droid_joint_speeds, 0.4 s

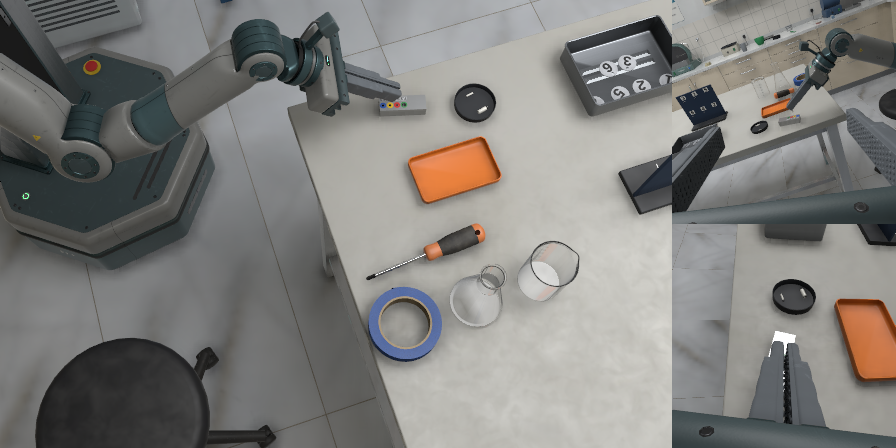R joints 37 4 -28 92 -163 71 7, 792 -8 68, 70 34 -62, 44 -90 0, 3. L joints 7 40 34 116 -72 82 -49, 515 382 272, 55 -81 -19, -83 -52 -19, 128. Torso joints 735. Camera 908 -624 1113, -12 33 -94, 95 31 -1

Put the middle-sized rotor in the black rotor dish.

[0.01, 0.00, 0.00, -0.01, 0.00, 0.00, 0.00, 1.00, 0.00, 0.00, 0.00, 0.00, 0.00, 0.00, 0.00, 0.00, 0.000]
